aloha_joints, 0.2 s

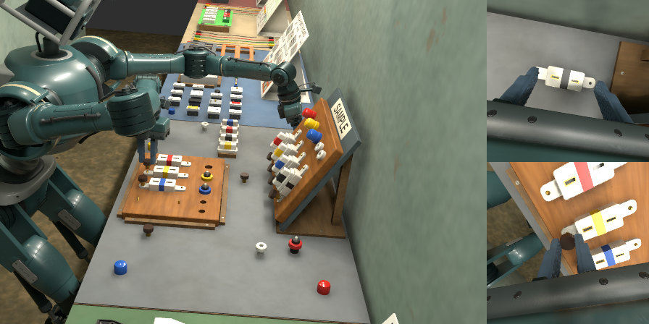R joints 109 15 -97 122 -76 79 -162, 282 3 871, 0 0 -100, 100 -5 0, 21. L joints 89 32 -81 54 75 -77 26, 683 297 868, 36 3 -93, 8 -100 0, 84. Torso joints 260. Base. Camera 696 -1318 1595, -10 88 -46, 98 15 8
[1.545, 0.564, -1.407, 0.936, 1.303, -1.345, 0.449, 0.76, 1.897, 0.255, -1.686, 2.132, -1.321, 1.380, -2.822, 0.19, 0.260, 0.000, 0.000, 0.000]

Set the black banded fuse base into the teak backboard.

[1.505, 0.574, -1.407, 0.954, 1.288, -1.312, 0.462, 0.76, 1.884, 0.265, -1.694, 2.140, -1.334, 1.368, -2.824, 0.00, 0.260, 0.000, 0.000, 0.000]
